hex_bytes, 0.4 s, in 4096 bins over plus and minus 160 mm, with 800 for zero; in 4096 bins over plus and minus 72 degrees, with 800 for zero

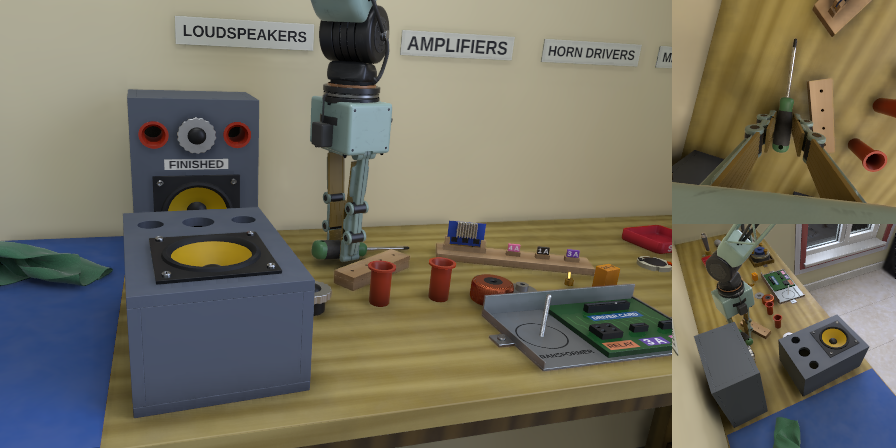R 30 334 927, 0 100 0, 53 0 -85, 31. Camera 369, 2 31 95, 100 -5 0

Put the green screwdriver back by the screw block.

7EB7FE85F800800800D5A
